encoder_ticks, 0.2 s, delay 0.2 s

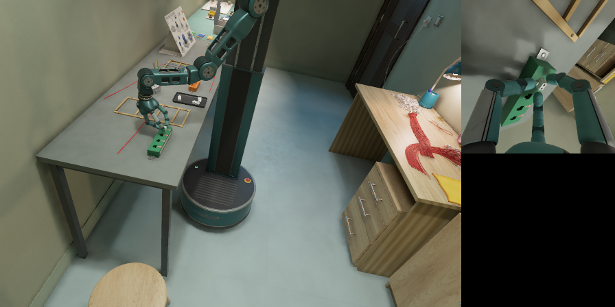R joints 52 27 63 -3 -85 -146, 351 -285 850, -3 56 -83, -5 83 56, 26, tips 0 -15 146, 21 12 153, -22 12 153. Torso joints 765. Base. Camera 1385 130 1620, -78 -5 -62, -20 97 16
2643,2360,2764,2011,1077,390,26,0,-15,146,21,12,153,-22,12,153,765,0,0,2048

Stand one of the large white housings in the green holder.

2643,2365,2753,2010,1082,391,41,0,-42,156,20,12,153,-19,11,153,765,0,0,2048
